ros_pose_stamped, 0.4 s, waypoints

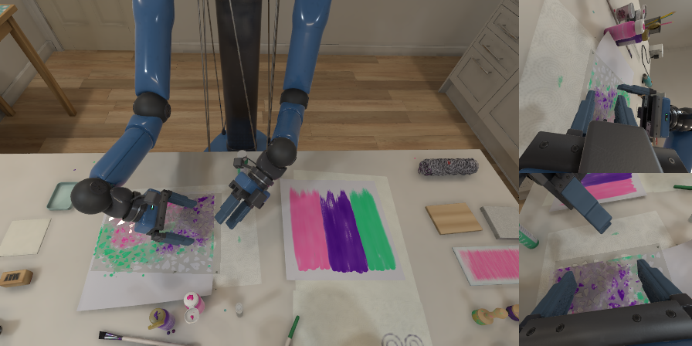R 617 -133 60, -2 77 -64, 100 3 0, 94. L 620 -38 71, 59 -64 -48, 2 -59 81, 33. Camera 918 9 687, -58 6 -81, 5 100 4
right_pose: {position: {x: 0.6169, y: -0.1331, z: 0.0596}, orientation: {x: -0.631, y: -0.650, z: -0.296, w: 0.303}}
right_gripper: {position: 0.0940}
left_pose: {position: {x: 0.6201, y: -0.0378, z: 0.0714}, orientation: {x: 0.848, y: 0.149, z: 0.274, w: 0.428}}
left_gripper: {position: 0.0330}

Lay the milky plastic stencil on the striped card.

right_pose: {position: {x: 0.6171, y: -0.1304, z: 0.0131}, orientation: {x: -0.631, y: -0.650, z: -0.296, w: 0.303}}
left_pose: {position: {x: 0.6200, y: -0.0389, z: 0.0388}, orientation: {x: 0.848, y: 0.149, z: 0.274, w: 0.428}}
